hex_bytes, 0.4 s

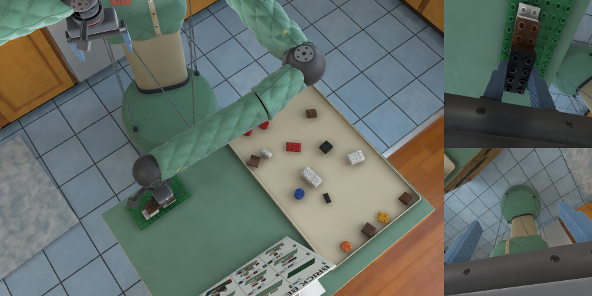R -318 886 660, 0 100 0, -97 0 -22, 110. L -219 1258 399, 0 100 0, -59 0 81, 31. Camera 1335, -3 91 40, 100 3 0

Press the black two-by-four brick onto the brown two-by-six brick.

800800800800800800000801805839800800800D02
